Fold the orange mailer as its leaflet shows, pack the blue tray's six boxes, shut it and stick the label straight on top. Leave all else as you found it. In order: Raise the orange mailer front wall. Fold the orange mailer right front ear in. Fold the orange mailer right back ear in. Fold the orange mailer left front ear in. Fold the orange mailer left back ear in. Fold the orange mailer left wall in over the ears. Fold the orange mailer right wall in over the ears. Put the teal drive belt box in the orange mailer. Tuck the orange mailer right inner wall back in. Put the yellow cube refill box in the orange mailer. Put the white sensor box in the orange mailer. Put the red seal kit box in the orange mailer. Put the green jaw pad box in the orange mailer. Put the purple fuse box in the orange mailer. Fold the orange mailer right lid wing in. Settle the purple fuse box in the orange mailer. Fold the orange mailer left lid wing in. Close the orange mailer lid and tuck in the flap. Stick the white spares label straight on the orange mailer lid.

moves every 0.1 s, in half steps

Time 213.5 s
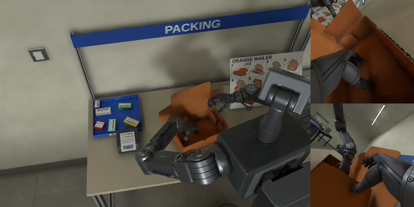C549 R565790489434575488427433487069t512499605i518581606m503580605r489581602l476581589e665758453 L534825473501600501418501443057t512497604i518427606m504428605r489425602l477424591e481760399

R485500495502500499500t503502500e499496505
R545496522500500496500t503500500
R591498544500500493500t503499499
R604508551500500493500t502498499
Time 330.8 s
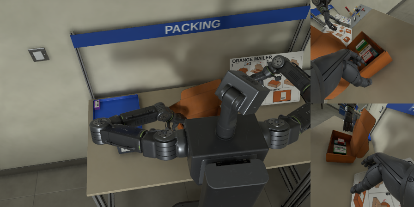C549 R618780510494598479403500525070t512498605i518580605m503581606r490581603l477580590e669739447 L515801466500600501406501465050t513492605i518429606m503429605r490429602l477427592e429743423

L342500476t500503500i500497500m500497500r500497500l500497500
L352500517
L369500565498496501500t500503500i500497500m500497500r500497500l500498499
L389502607498488501500t500503500
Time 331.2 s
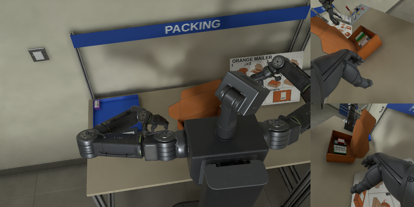C549 R618780510495598480403500525070t512498605i518580605m503581606r490581603l477580590e669739447 L489802467500600500406501465056t513495605i518426606m503426605r490426602l477424591e424735405

L394506620500472500500t500504500i500497500m500497500r500497500l500497499e505504536
L383510610503450501500e504502523
L366514592504432500500t500503500i500497500m500497500r500497500l500498499e500496504
L355518578504422500500
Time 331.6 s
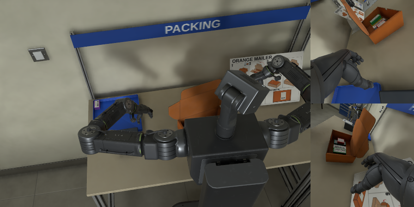C549 R618780511495598479403500525070t512498605i518580605m503581606r490581603l477580590e669739447 L469803487501600500418501443063t513499605i518423606m503423605r490422602l477421590e424736409

L351520573504420500500t500503500i500497500m500497500r500497500l499498499
L350522572505420501500
L351522573505420501500t500503500i500497500m500497500r500497500l499495498
L351522573505420501500
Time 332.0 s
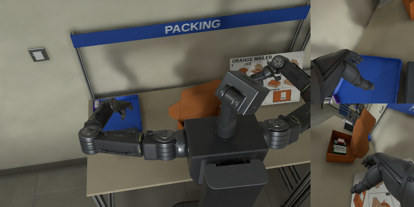C549 R618780510495598479403500525070t512498605i518580605m503581606r490581603l477580590e669739447 L443807501501600503454503411070t513502605i518419606m503420605r490419602l477421590e425737411

L350522572505420501500t500503500i500497500m500497500r500497500l500495498
L351522571505420501500
L351520571505420501500t500503500i500497500m500496500r500497500l500497499e528520579
L351520573505420501500
